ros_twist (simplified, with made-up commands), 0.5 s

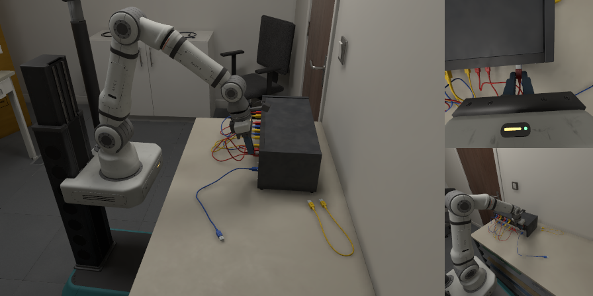R 563 -30 127, 26 1 -96, 3 -100 0, 12. Base. Camera 629 -1067 745, -13 85 -51, 99 15 -1

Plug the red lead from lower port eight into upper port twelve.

twist: {linear: {x: 0.014, y: 0.002, z: 0.000}, angular: {x: 0.00, y: 0.00, z: 0.00}}
gripper: {position: 0.000}
cmd_vel: {linear: {x: 0.000, y: 0.000}, angular: {z: 0.000}}
